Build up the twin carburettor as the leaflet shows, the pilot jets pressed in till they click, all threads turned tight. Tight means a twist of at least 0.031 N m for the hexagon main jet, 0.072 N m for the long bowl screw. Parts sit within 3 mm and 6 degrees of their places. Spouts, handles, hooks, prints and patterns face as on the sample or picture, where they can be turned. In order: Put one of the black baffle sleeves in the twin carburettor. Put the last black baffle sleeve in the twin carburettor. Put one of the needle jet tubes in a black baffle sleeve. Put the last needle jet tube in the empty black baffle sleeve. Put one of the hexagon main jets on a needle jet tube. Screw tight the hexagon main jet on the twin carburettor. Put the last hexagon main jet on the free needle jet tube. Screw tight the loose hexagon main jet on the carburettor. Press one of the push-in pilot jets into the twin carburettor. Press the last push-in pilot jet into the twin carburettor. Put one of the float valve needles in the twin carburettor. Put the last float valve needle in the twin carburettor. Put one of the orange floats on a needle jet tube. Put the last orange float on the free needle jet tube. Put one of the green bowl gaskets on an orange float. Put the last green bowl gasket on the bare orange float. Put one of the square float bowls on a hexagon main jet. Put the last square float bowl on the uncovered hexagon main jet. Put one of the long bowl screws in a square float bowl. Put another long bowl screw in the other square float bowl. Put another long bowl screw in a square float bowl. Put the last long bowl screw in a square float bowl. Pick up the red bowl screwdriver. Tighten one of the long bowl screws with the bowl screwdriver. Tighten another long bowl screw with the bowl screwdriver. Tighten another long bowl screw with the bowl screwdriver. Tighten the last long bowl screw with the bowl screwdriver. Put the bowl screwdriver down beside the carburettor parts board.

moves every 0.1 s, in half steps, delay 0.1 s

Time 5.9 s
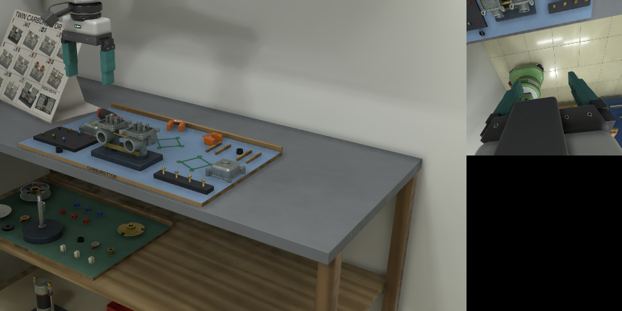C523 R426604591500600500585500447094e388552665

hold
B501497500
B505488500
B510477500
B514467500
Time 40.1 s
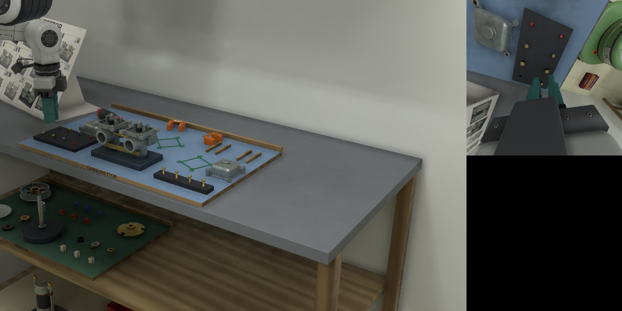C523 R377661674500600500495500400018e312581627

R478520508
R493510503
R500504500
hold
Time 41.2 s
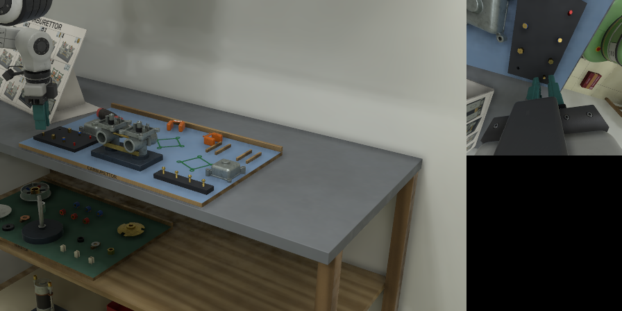C523 R373665676500600500495500400018e312582626

R500522500
R500524500
R500518500
R500510500
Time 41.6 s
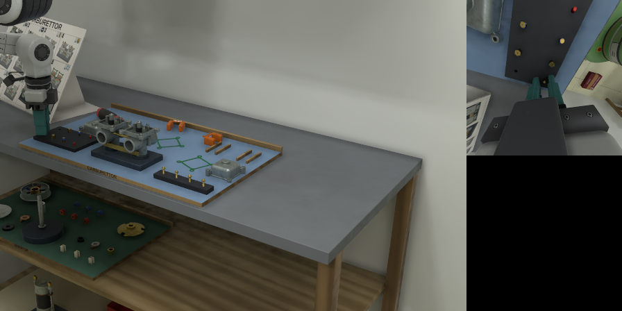C523 R373670676500600500495500400018e313585626

hold
hold
R500500500500500500482
hold
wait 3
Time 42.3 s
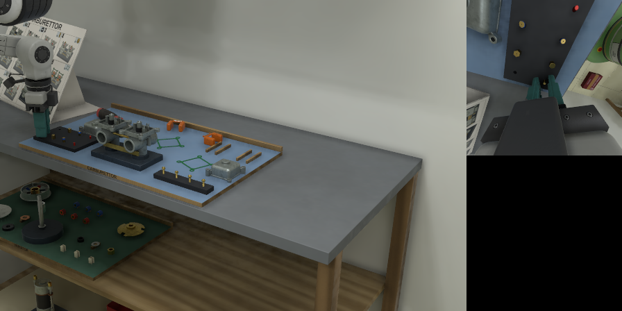C523 R373670676500600500495500400011e313585626

hold
hold
hold
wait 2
R500484500
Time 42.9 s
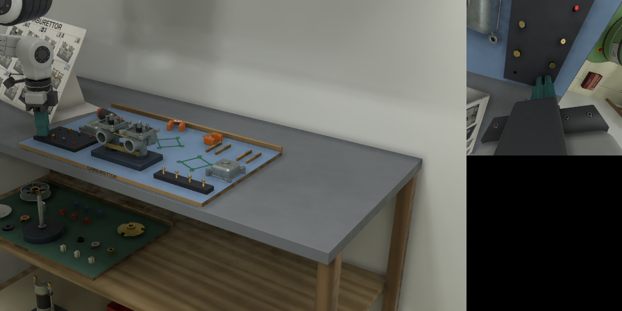C523 R373670676500600500495500400004e313585626

R502464498e495474505
R513436495
R528416485
R553418472
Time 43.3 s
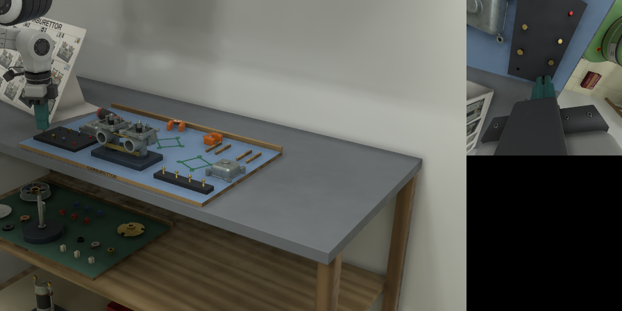C523 R375661676500600500495500400004e312578627

R574432461
R590452454
R596466451e542500564
R601474450
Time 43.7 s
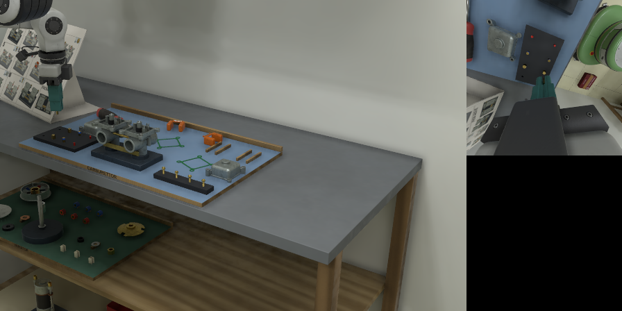C523 R391648667500600500495500400004e317576637

R601476448
R601476448
R601476448
R601476448
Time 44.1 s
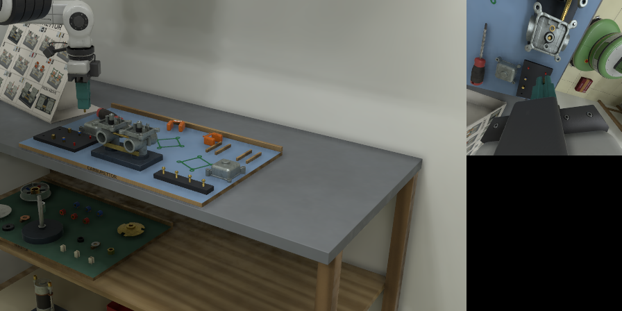C523 R412643656500600500495500400004e332580653

R599476448
R601478448e620512571
R599482449
R585498457
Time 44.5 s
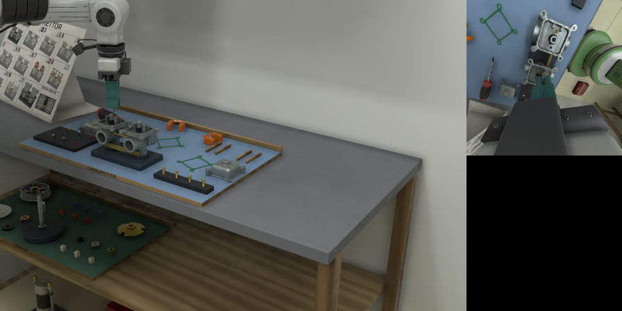C523 R433638645500600500494500400004e357583668

R564512467
R537518481
R514516493
hold
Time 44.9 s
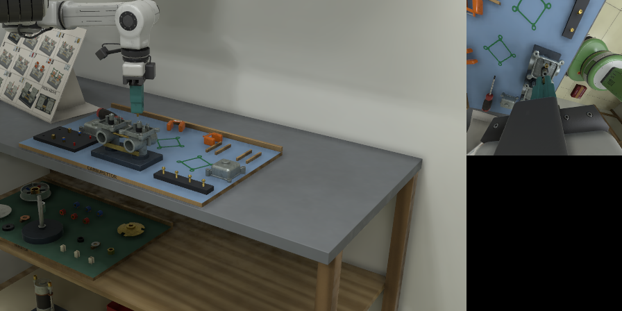C523 R445640639500600500495500400004e369587671

R500502500
hold
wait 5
R498502500
hold
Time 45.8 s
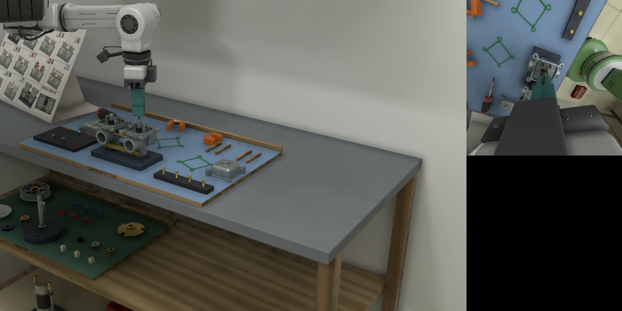C523 R445641640500600500495500400004e368587671

R500502500
R500504500
R500508500
R500510500
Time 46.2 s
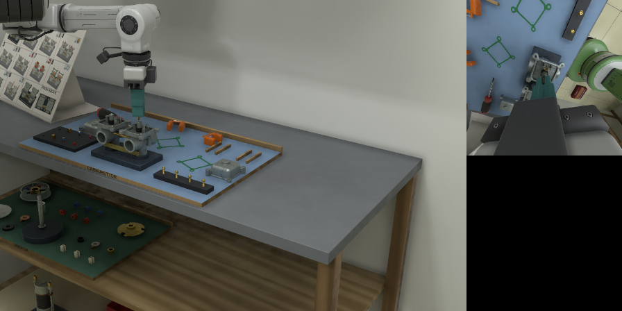C523 R445642640500600500495500400004e368588671

R500510498
R500510498
R500512500
R500510500
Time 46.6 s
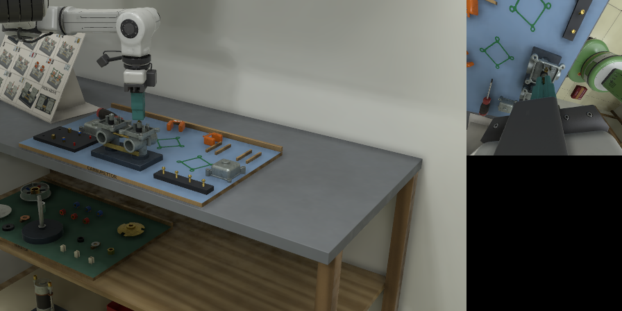C523 R445645640500600500495500400004e368589670

hold
R500502500
hold
hold
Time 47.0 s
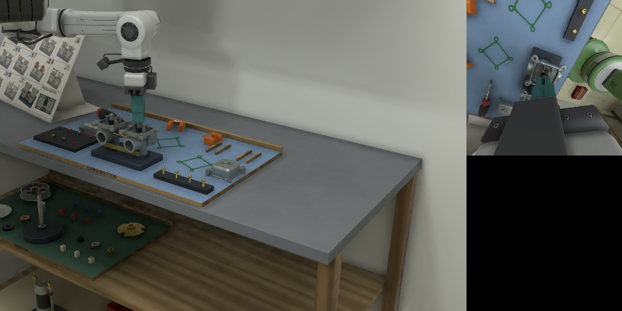C523 R445645640500600500495500400004e368590670

hold
R500498500500500500510
R500498500500500500508
hold
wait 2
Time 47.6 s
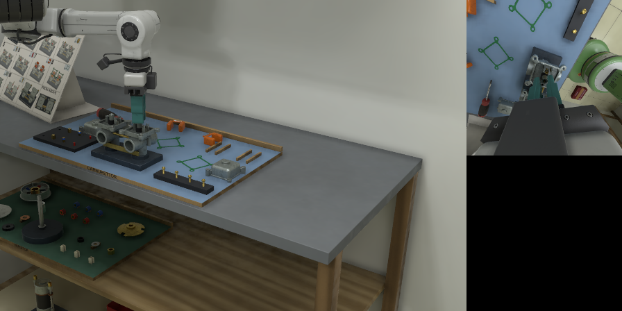C523 R445645640500600500495500400012e368589670

hold
R496494499
R491482502500496500500
R473474513500486500508
R445478529500474500500
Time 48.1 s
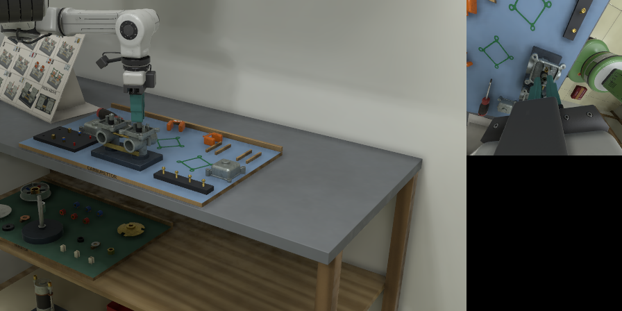C523 R444643640500600500497500400012e365588670

R418490540500462500500e398484462
R404504545500454500500
R399514550500452500500
R399516550500452500500
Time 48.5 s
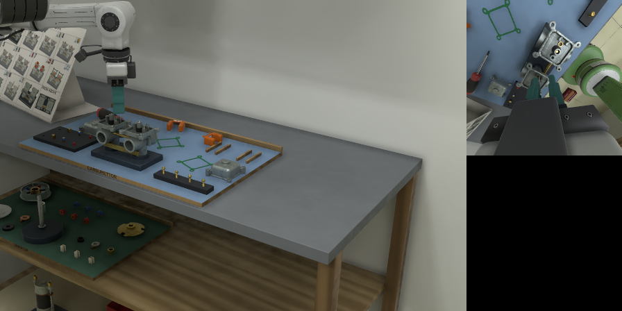C523 R424642650501600500529500404020e341586658

R397516550500452502500
R397516550500452502500
R399518550500452500500e422492414
R399520550500452500500
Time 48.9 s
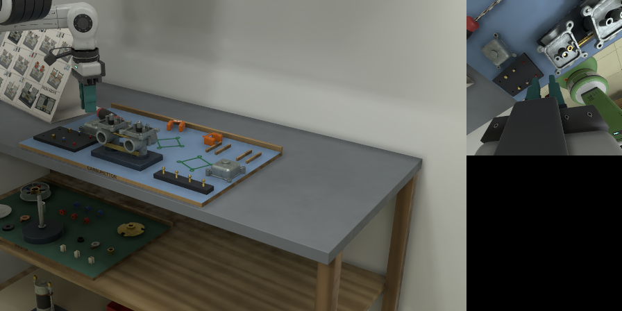C523 R405646659500600500557499418020e322585640

R402532547502454502500
R411550542502458502500
R434562533500468500500
R459568520500482500500
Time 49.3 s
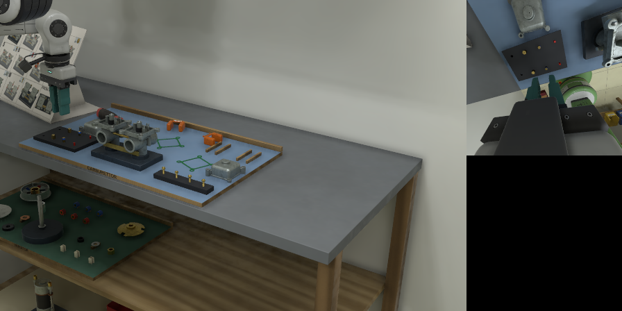C523 R384656669500600500582499442020e314589625

R481558510502492500500
R493538503
R500516500
hold
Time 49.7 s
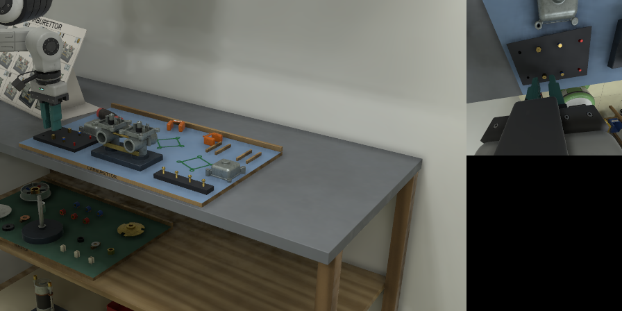C523 R381665671500600500584500445020e315593623

hold
hold
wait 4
R500508500500498500500
R498516500
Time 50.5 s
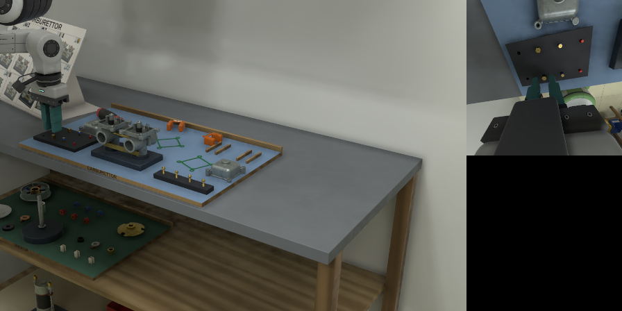C523 R381665671500600500584500445020e315593623

R498522500
R500522500
R502518500
R500510500
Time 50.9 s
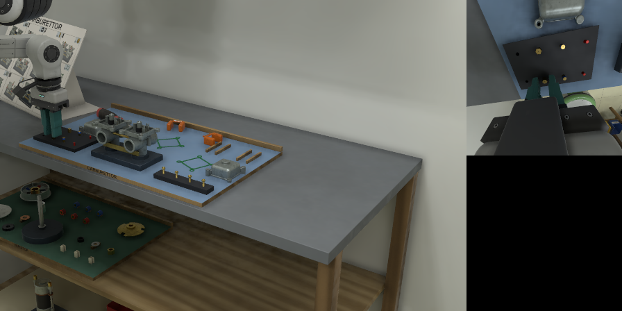C523 R381670671500600500584500446020e316596622

R500504500e501494506
Re501494506
hold
R500498500500498500479
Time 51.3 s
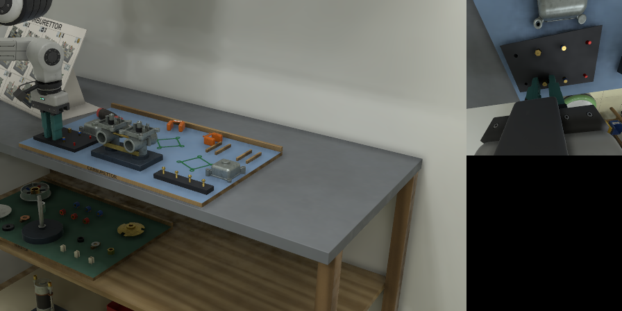C523 R381670671500600500584500446020e316595623

hold
hold
hold
hold
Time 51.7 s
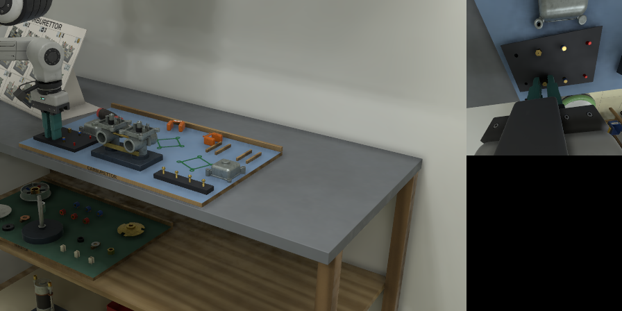C523 R381670671500600500584500446008e316595623

hold
hold
hold
R500486500
R502470498500498500500
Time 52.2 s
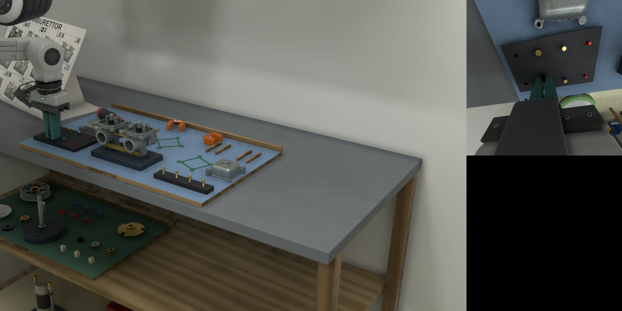C523 R381669671500600500584500446008e315595623

R516448491500490500500
R537434481500480500500
R560432470500468500500
R576442461498458500500
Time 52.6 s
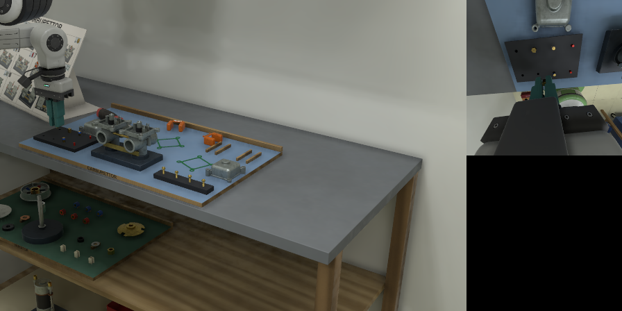C523 R388657667500600501591500459008e316593626

R587452457498452500500
R591458456500450500500e555528561
R591462456500448500500e559500578
R591464456500448500500e564468595
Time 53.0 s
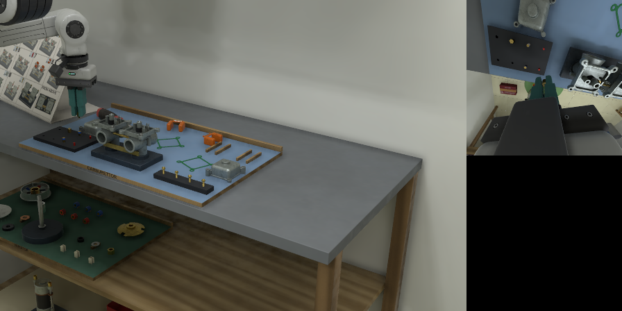C523 R407648658500600500600500494008e327597639

R590462454500448500500e572454601
R592462454498446500500e586462596
R592462454498446498500e601472585
R591464456500448498500e608466580
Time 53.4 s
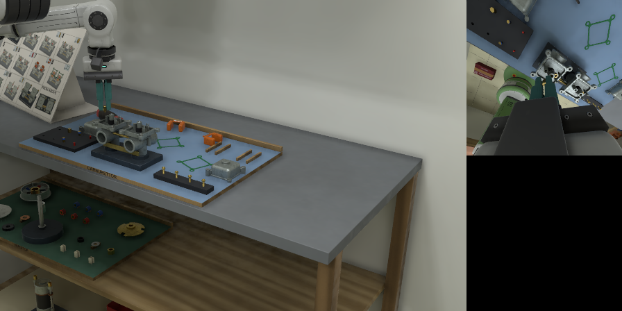C523 R426640649500600500595500531008e345589660

R587474455500450500500e611484565
R583488458500452500500e607512543
R562512470500464500500
R537530481500478498500
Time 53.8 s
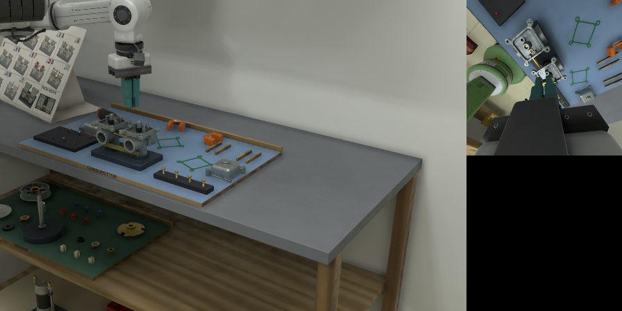C523 R444638640499600500579501561008e367590670

R514530491500490498500
R505518497500496500500
R502508502
hold
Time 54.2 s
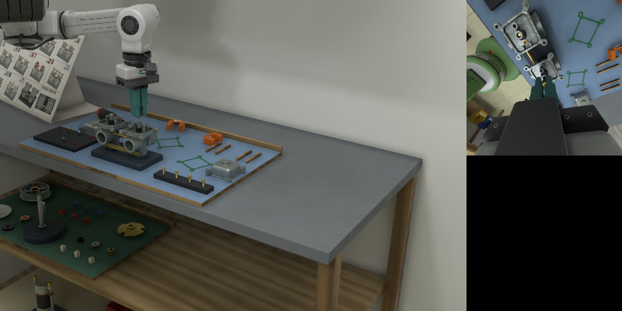C523 R445642640500600500577500564008e369593669

hold
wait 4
R498500498
R498502498
R500504500
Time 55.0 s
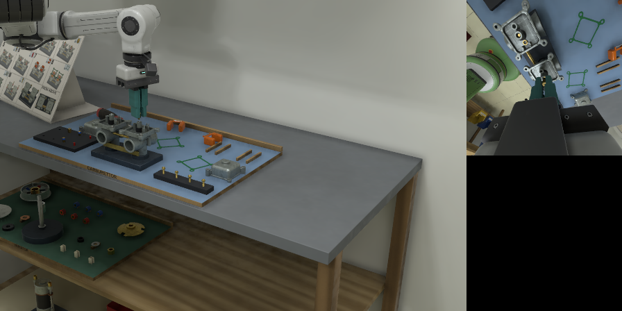C523 R445642639500600500577500564008e368593669

R500506500
R500508500
R500508500
hold
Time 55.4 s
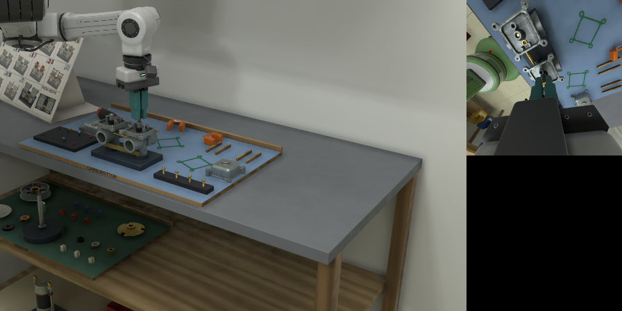C523 R445644639500600500577500564008e368594668

R500500500
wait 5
R500500500500548500500
R500500500500596500500
R498500500500616500500e502448521
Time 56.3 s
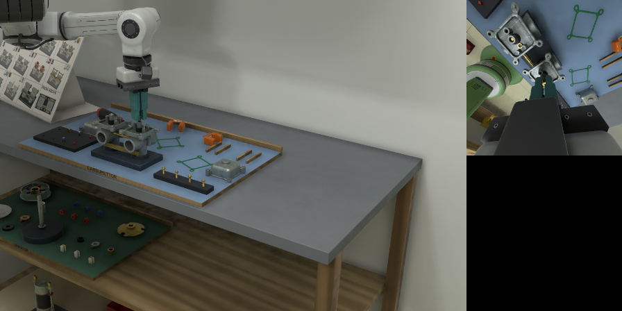C523 R445644640500600500594500535008e368591670

R498500500500616500500
R498500500500618500500
R498500500500618500500e507450516
R498500500500618500500
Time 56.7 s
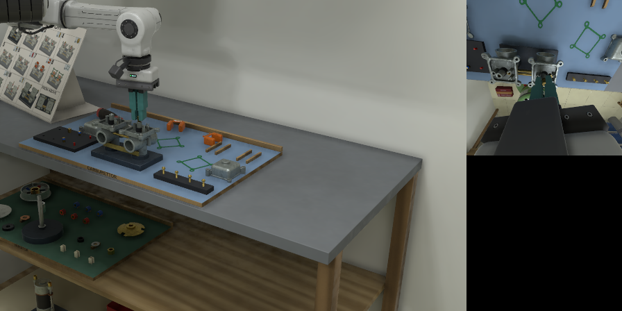C523 R445644639501600500588499452008e369580673

R498500500500618502500
R498500500500618502500e514458511
R498500500500618500500
R498500500500616500500
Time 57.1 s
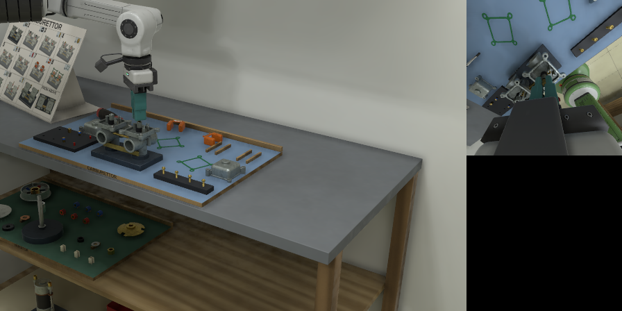C523 R445644639501600499521499402008e372571676

R498500500502614500500e503490503
R498500500502612500500
R498500500500612500500e506494499
R498500500500612502500e500504500
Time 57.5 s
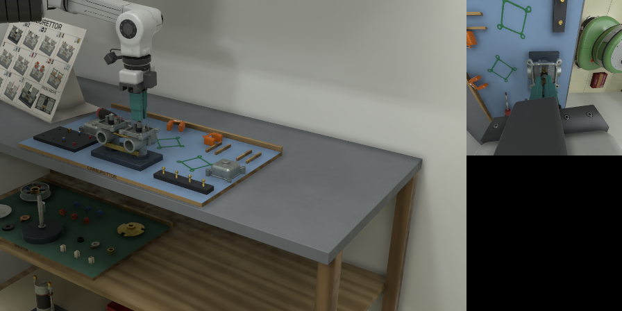C523 R445644639500600500443500418008e373569676

R498500500502612500500
R498500502500612500500e498506498
R498500502500612500500
R498500502500612500500e504496499
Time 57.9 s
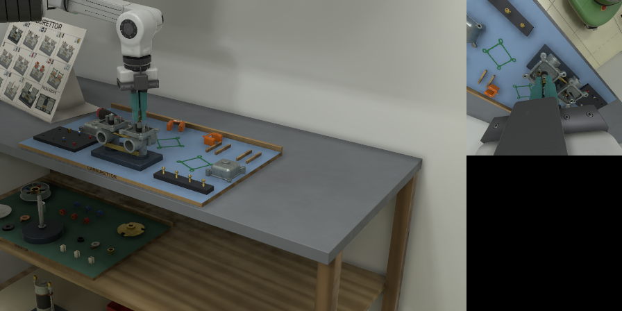C523 R445644639500600499400500496008e372569676

R498500502502612500500e500508498
R500500500502612500500
R500500500500612500500e498506500
R500500500500612500500
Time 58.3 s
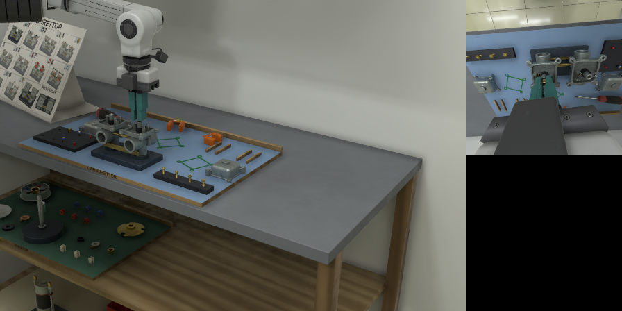C523 R445644639500600500422500562008e373569676

R500500502500612500500e500492502
R500500502500594500510e502494500
R500500500500550500507
R500498500500494500500
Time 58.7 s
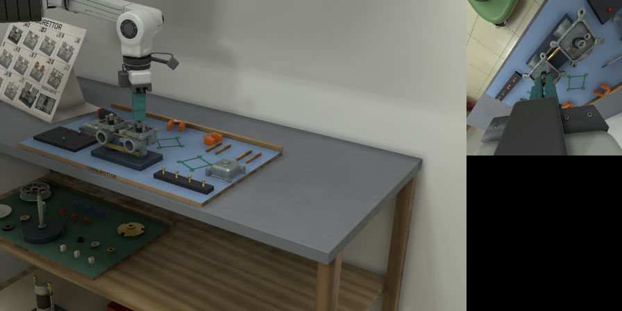C523 R445644639500600500473500596008e373568676

R500498500500438500500
R500498500500398500500
R500500500500382500500
R500500500500382500500
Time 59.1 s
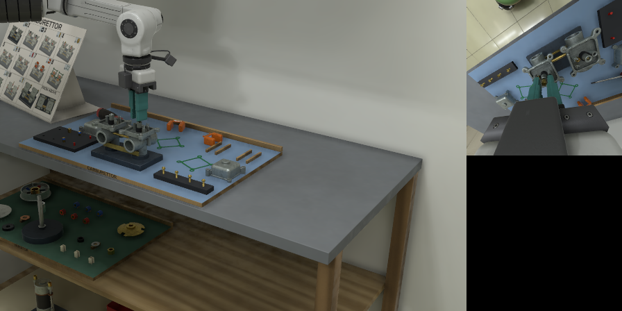C523 R445644640500600499422500563015e371575675

R500500500502382500500
R500500500502382500500
R500500498500382500500
R498500498500382500500
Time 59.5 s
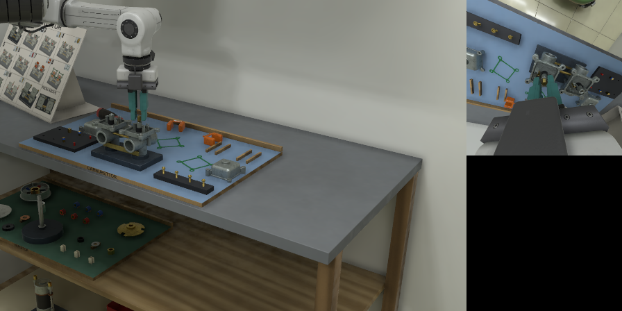C523 R445644640500600500402500482015e369585672

R500498500500380500500
R500498500500380500500
R500500500500382500500
R500500498500382502500
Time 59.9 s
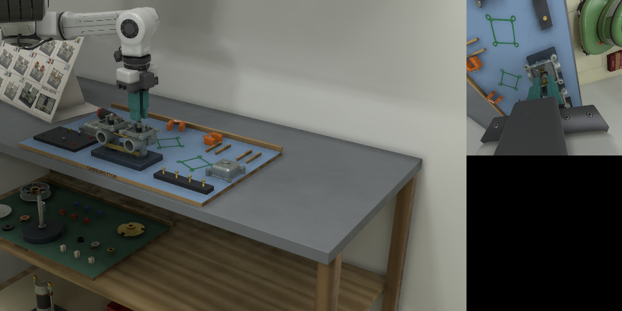C523 R445644639501600500450500413015e367596667

R500500500500382502500e503548476
R500500500500384500500
R500500500502386500500
R500500498500390500500e505526485
